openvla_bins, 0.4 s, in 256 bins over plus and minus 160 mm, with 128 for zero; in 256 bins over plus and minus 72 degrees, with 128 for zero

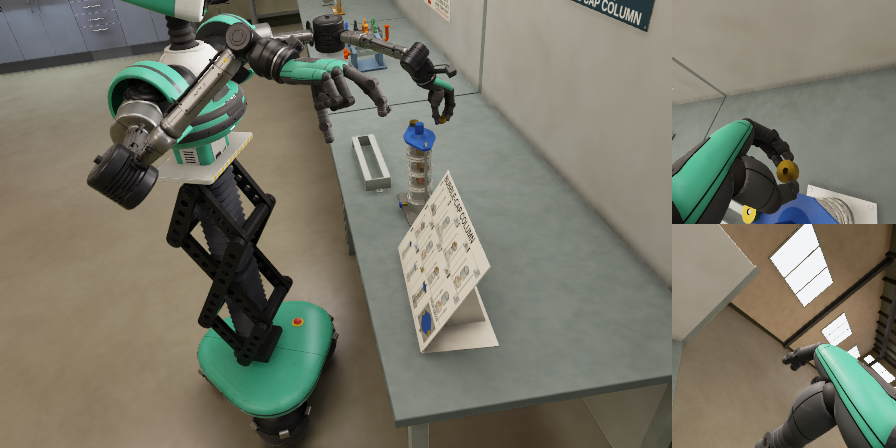R 30 -165 809, 47 87 17, 75 -29 -59, 96, tips 15 -10 123, 24 103 125, 6 103 125, -10 40 66, -22 39 59. L 309 -310 1462, 9 85 52, -71 42 -57, 22, tips 15 -29 124, 24 -65 125, 6 -65 125, -10 -43 56, -22 -42 51. Base. Camera 1740, -11 -81 -58

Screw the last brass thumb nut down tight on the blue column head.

128 128 128 128 128 128 255 128 128 128 128 128 128 128 128 128 128 128 128 128 128 128 93 162 91 134 127 126 19 128 128 128 128 128 128 128 128 128 128 128 128 128 128 128 128 128 128
